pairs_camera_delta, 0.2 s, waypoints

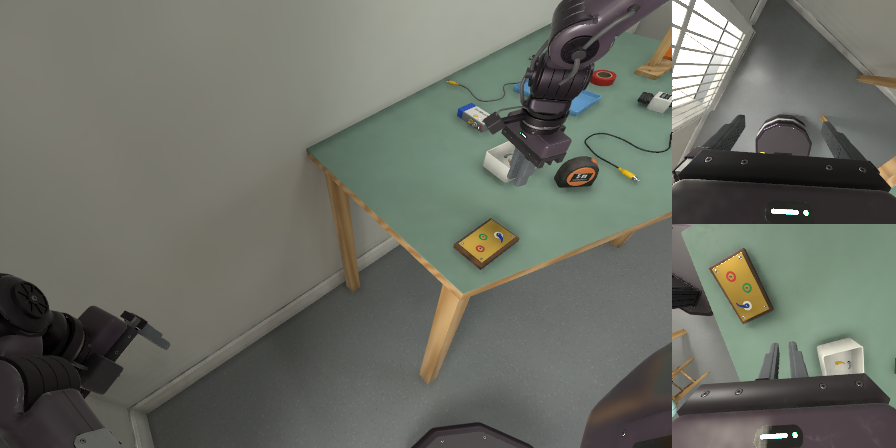R 363 -95 661, 12 63 77, -26 -73 63, 13. L -282 217 451, 12 63 77, 42 -73 54, 110. Base. Camera 595, -12 -63 -77

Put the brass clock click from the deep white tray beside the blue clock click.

R: position x=+11 y=-24 z=+18 rotation rx=+2.1 ry=+11.7 rz=+14.2 | L: position x=+0 y=+0 z=+0 rotation rx=+0.1 ry=+0.0 rz=+0.0 | base forward=+0 left=+0 turn_left=+0.0
